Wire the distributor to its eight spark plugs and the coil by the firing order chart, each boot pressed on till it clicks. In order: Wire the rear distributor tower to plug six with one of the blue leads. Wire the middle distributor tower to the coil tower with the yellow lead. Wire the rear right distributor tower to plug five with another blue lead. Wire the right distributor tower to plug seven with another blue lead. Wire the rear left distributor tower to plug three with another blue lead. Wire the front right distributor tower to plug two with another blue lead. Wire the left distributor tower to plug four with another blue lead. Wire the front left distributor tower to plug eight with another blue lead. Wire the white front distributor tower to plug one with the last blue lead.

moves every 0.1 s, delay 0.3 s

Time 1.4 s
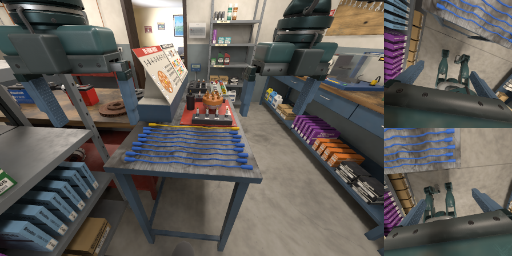C534 R541536319501600500600499506110e602494277 L460531300500600500600500505110e396489262

hold
B500499500
B500496498
B500491496
B500487495
B500483493
B500480492
B500476490
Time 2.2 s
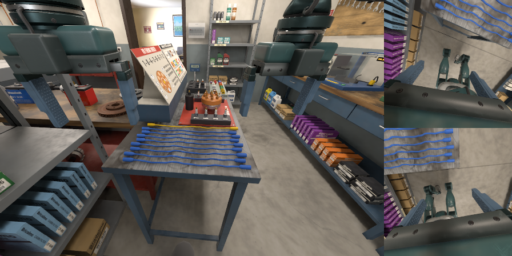C534 R541536319501600500600499506110e603494277 L460531300500600500600500505110e396489262

B500473489
B499471488
B499468487
B500466486
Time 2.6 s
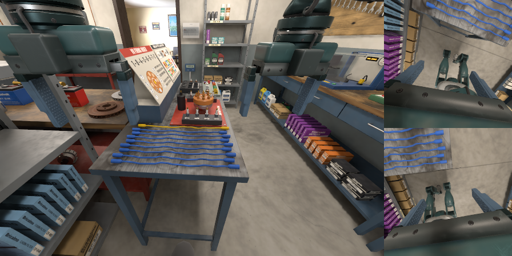C534 R541536319501600500600499506110e603494277 L460531300500600500600500505110e396489262

B500465485
B499464485
B499463485
B500464485
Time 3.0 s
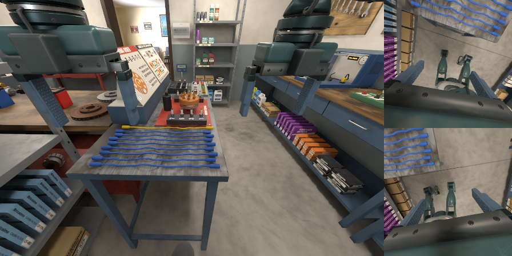C534 R541536319501600500600499506110e605494276 L460531300500600500600500505110e398489262

B500464485
B499464485
B499466486
B500468487
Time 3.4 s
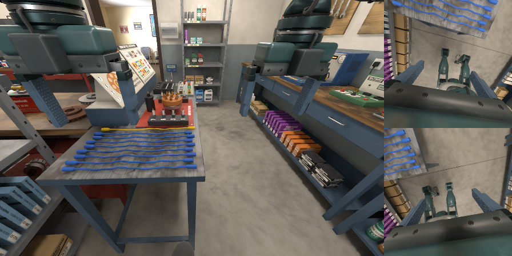C534 R541536319501600500600499506110e605494276 L460531300500600500600500505110e398489262

B500470487
B500473488
B500476490
B500479492
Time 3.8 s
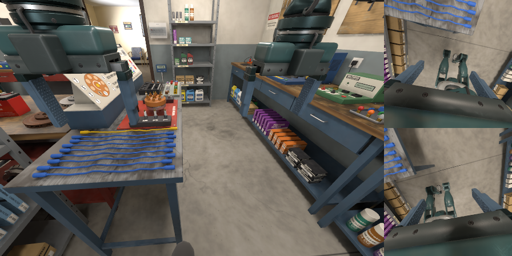C534 R541536319501600500600499506110e604494276 L460531300500600500600500505110e398489262

B499483493
B500487494
B500491496
B500495498
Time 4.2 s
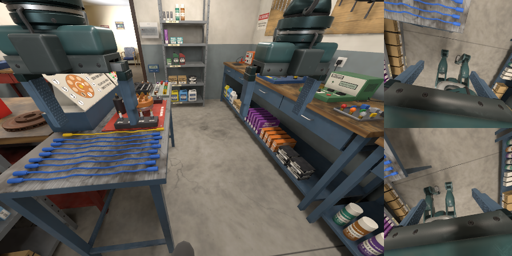C534 R541536319501600500600499506110e603494276 L460531300500600500600500505110e397489262

B501498500
B503496501
B506491502
B510486503
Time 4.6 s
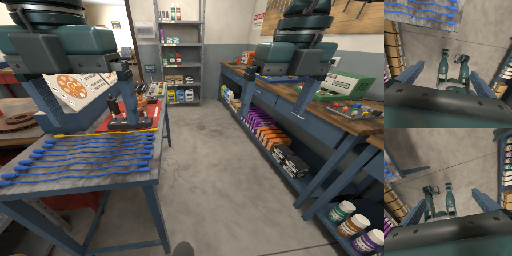C534 R541536319501600500600499506110e602494277 L460531300500600500600500505110e396489262

B514481504
B517476506
B519473506
B521471507
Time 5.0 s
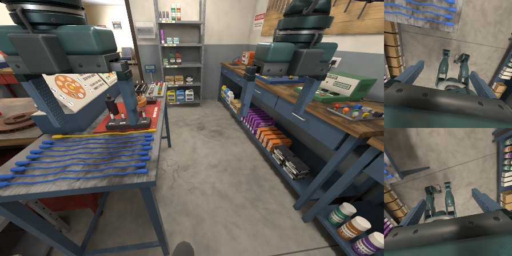C534 R541536319501600500600499506110e604494278 L460531300500600500600500505110e397489263

B523468507
B525465508
B525465508
B525465508
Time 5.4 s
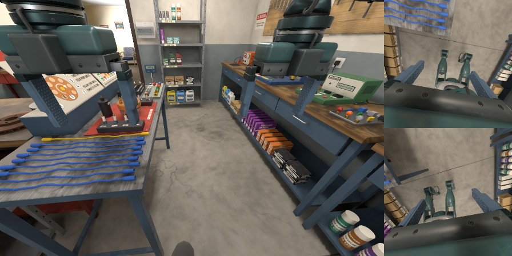C534 R541536319501600500600499506110e604494279 L460531300500600500600500505110e398489263

B525466508
B525466508
B524467507
B522470507
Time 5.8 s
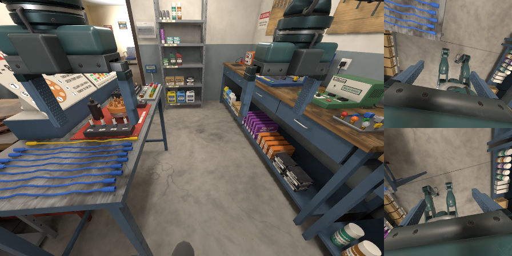C534 R541536319501600500600499506110e602494277 L460531300500600500600500505110e396489262

B520473506
B517476506
B514481505
B511485503
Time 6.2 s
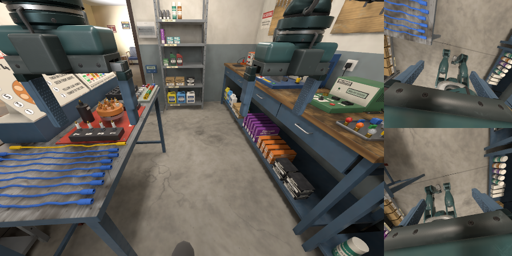C534 R541536319501600500600499506110e604494278 L460531300500600500600500505110e397489263

B507490502
B504494501
B503497502
B508495506
